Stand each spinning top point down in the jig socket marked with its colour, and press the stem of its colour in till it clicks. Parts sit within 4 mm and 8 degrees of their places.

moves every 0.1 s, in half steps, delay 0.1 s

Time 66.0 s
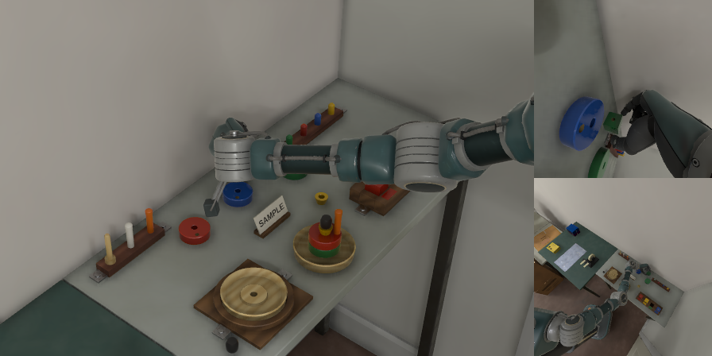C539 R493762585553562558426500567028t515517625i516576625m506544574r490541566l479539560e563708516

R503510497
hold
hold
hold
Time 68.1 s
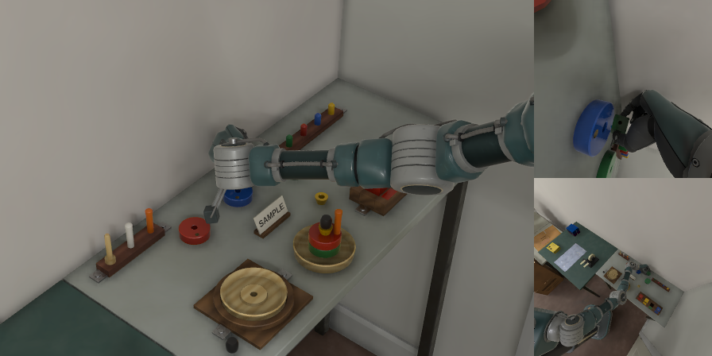C539 R493763585553562558426500567015t515526624i515568625m506544570r490540562l479539556e563709516

R515450501492510507500m500500497r500500497
R527438503488518513500m500500497r500500497l500500498
R539434502483524517500
R548440503482526520500m500500497r500501497l500501498
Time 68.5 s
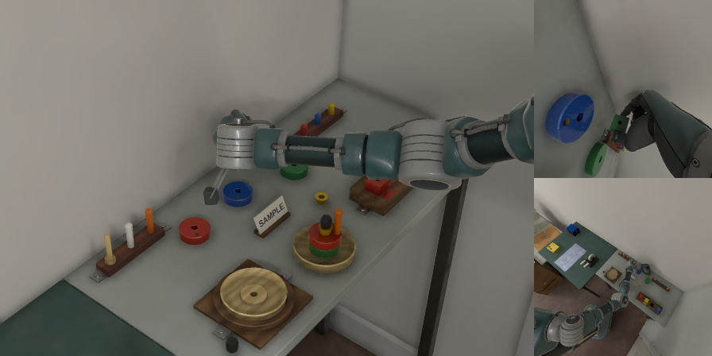C539 R498753585553571547434500575015t515526624i515568625m507544566r491540559l479539554e569708521

R551456504483528522500
R553472503485528523500
R554486501486528525500t500510497m500501498r499501499l500501499e541504516
R555492503486528525500
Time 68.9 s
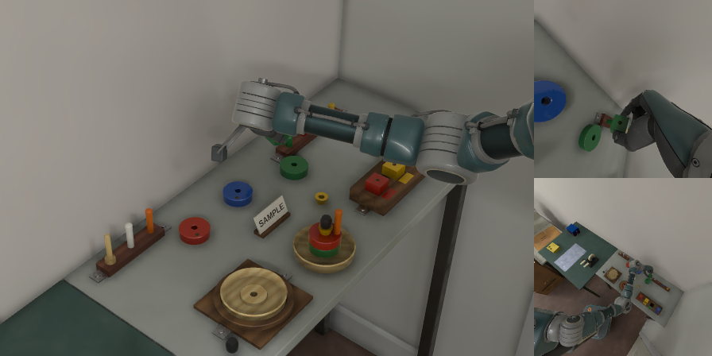C539 R507747586548582530447500585015t515526624i515568625m507544564r491541557l479540552e578709525

R555494503488528524500
R555496503488528524500r500501499l500501499
R554496501490528525500
R556496502491528527500
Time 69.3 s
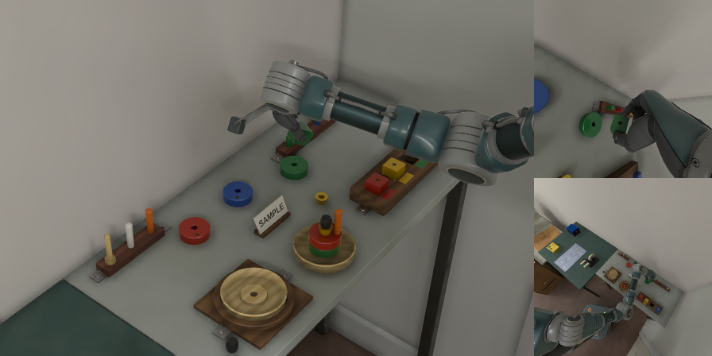C539 R518747586537592514465500594016t515526624i515568625m507545563r490542556l478541551e588712526

R556496502494526528500
R556498500496526527500
R556498500496528527500
R556498500496528527500
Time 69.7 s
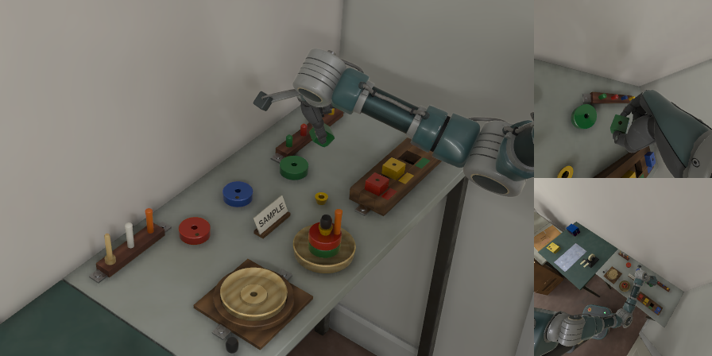C539 R530747586517598503487500599016t515526624i515568625m507545563r490542556l478542551e599716523

R556498500497526527500
R557498497499526526500
R557498497502528527500
R555498498503528529500
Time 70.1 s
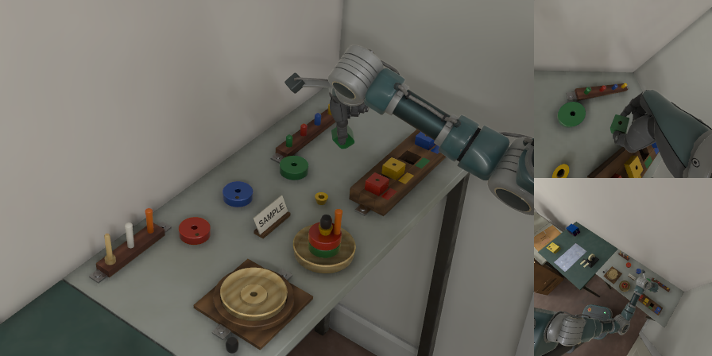C539 R541747586497600500506500600016t515526624i515568625m507545563r490542556l478542551e608721517

R555500498504526528500
R555500498506526526500e541520461
R557500497506526526500
R557500497508528527500
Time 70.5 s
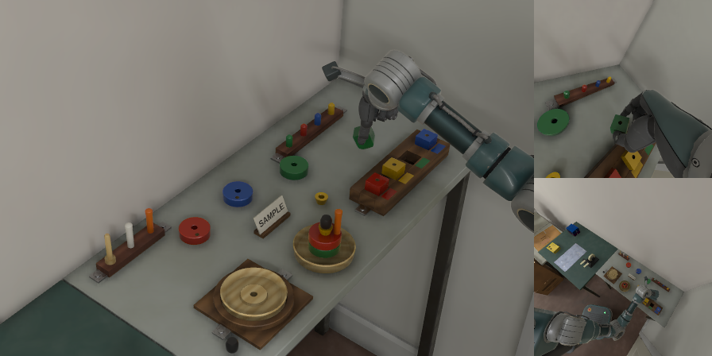C539 R550747587481598505523500597016t515526624i515568625m507545563r490542556l478542551e617726508

R556500496510528526500
R554500494510526526500
R554500496512526525500
R554504494514528525500
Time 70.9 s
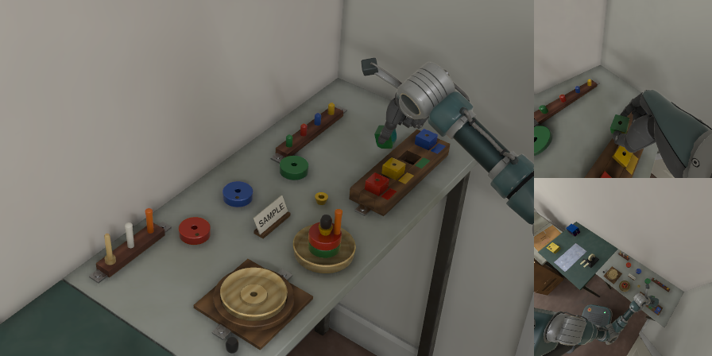C539 R561747587464592516541500591016t515526624i515568625m507545563r490542556l478542551e622731496

R552506495514528525500
R543510494513524523500e517510450
R531516497513520517500e528500468
R520516497509514512500e529496487
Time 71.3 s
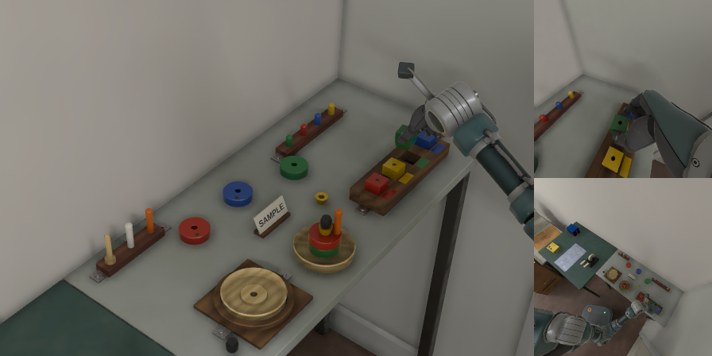C539 R570748587454583532558500582016t515526624i515568625m507545563r490542556l478542551e626733485

R510510498505508507500e523494500
Re520492507
R499500498e518490512
Re513492512
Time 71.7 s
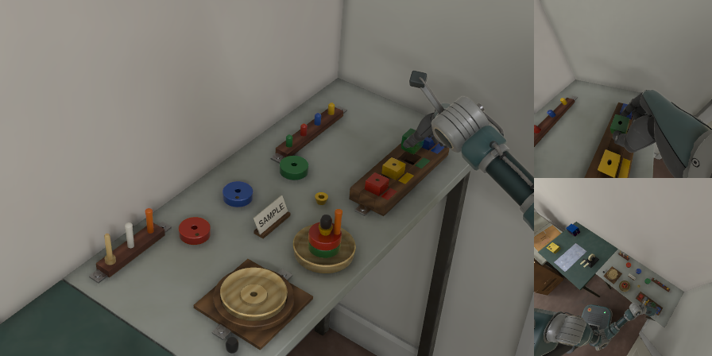C539 R572750587453580537562500579016t515526624i515568625m507545563r490542556l478542551e630731485

hold
hold
hold
hold
hold
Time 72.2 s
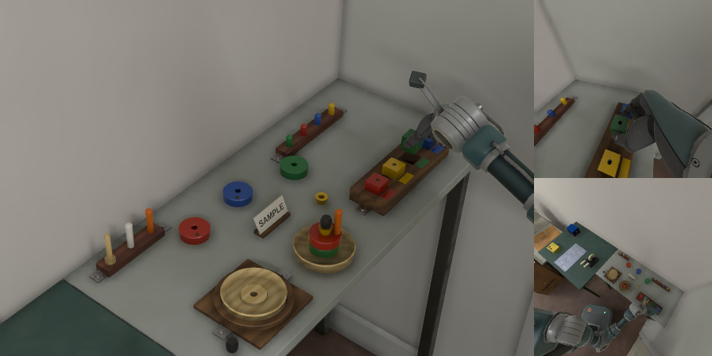C539 R572750587453580537562500579016t515526624i515568625m507545563r490542556l478542551e631731486

R497500499
hold
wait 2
R501510497499504498500
R501520497499508496500
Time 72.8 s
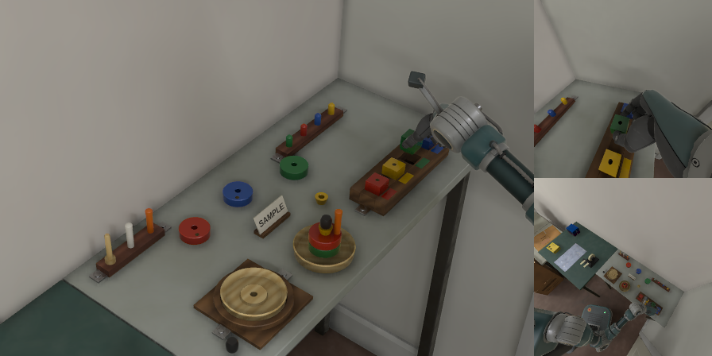C539 R572751587453580537562500579016t515526624i515568625m507545563r490542556l478542551e630731486

R499528496
R499526496501504497500
R501522497
R499516498500500500500
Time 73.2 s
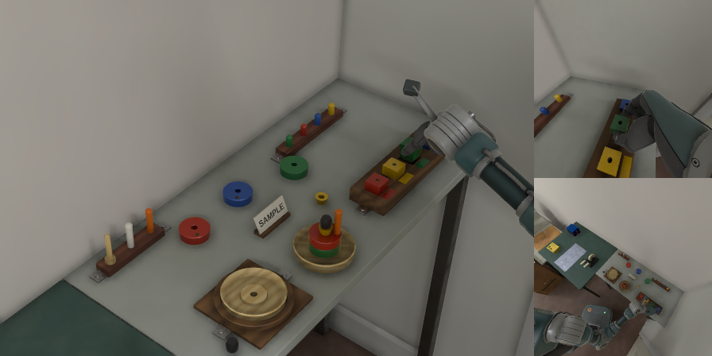C539 R571757587456581539565499576016t515526624i515568625m507545563r490542556l478542551e628732484

R501512497
R499508498
hold
R499502498
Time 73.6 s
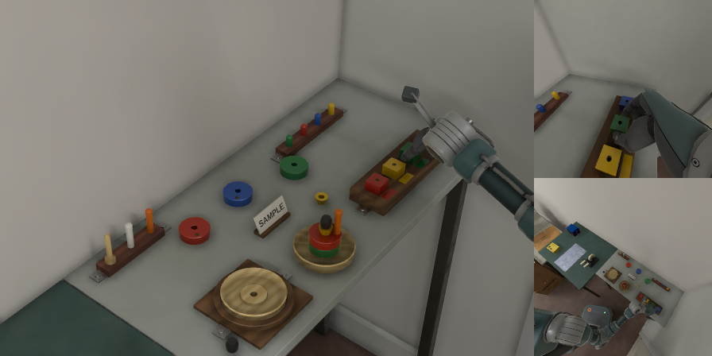C539 R572759587456581538565499576015t515526624i515568625m507545563r490542556l478542551e627732483

hold
hold
hold
Rt501505499i501494498
Rt500499500i500499500
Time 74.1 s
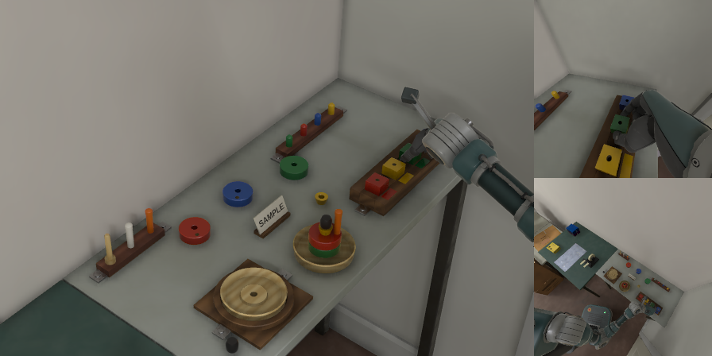C539 R571759587456581538565499576016t514526624i515568625m507545563r490542556l478542551e627732483

Ri500501500
Rt500498500i500502500
Rt500498500i500502500
Rt500497500i500503500
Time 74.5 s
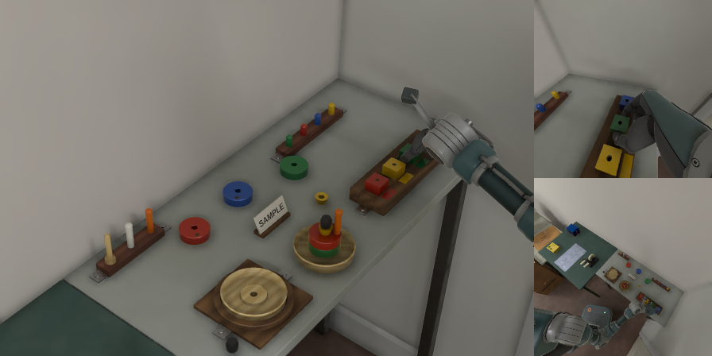C539 R571759587456581538565499576019t514524624i515571625m507545563r490542556l478542551e627732483

Rt500496500i500505500m500499504r500500503l500500502
Rt501496500i500504500m500500506r500499504l500499503
Ri500502500m500500506r500497504l501498506
Rm500500506r500499505
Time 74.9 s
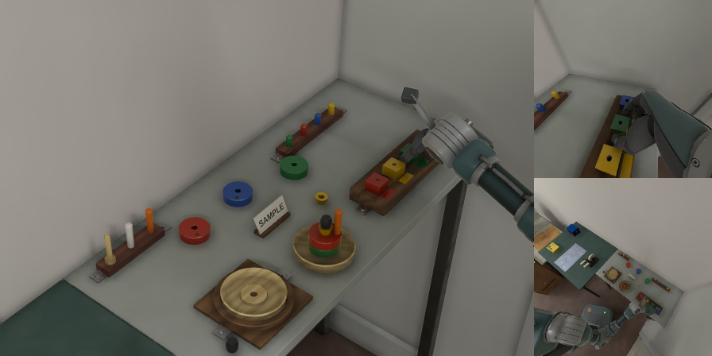C539 R571759587456581538565499576025t515520624i515575625m507545568r490541560l478540554e627732483

R501488497m500499505l500500503
R499466498m500499504r500500504l500500502e506496515
R492452501499496498500r500500502l500500502e507492529
R479452508493488494500m500500501r500500502
